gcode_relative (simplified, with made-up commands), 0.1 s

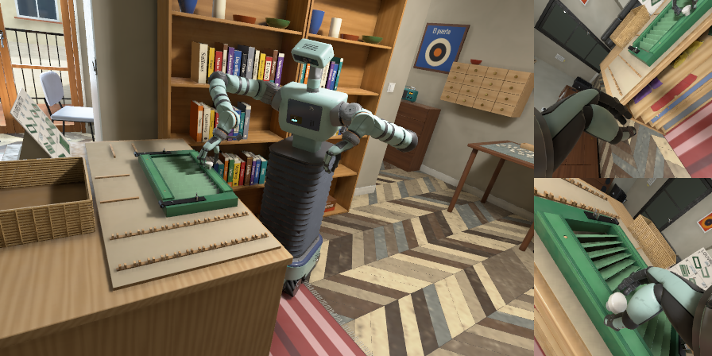R 618 -166 82, 1 -1 -100, 97 -26 1, 46, tips 12 10 105, 20 69 105, 5 69 105. L 539 325 191, 0 0 -100, -91 42 0, 12, tips 12 -27 104, 20 -51 105, 6 -52 105. Base. Camera 1608 612 600, -82 -41 -40, -50 86 13

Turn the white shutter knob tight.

T1 G91 G1 X0.3 Y0.3 Z3.5 A0.0 B0.0 C1.7 S46.3
T2 G91 G1 X0.0 Y0.0 Z0.0 A0.0 B0.0 C0.0 S11.6
